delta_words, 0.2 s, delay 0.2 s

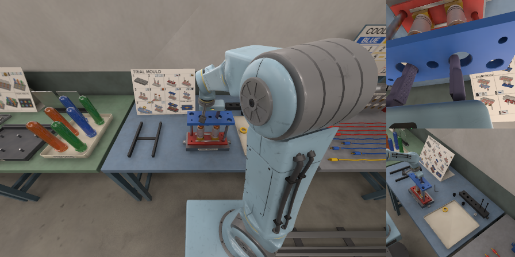R 55 405 458, 0 99 14, -100 0 0, 53. Base. Head 0 47. Camera 617, 0 73 68, 100 0 0

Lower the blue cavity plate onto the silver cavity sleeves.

R left 2 down 11 away 1 tipaway 0 close 9 B500500500 E499500
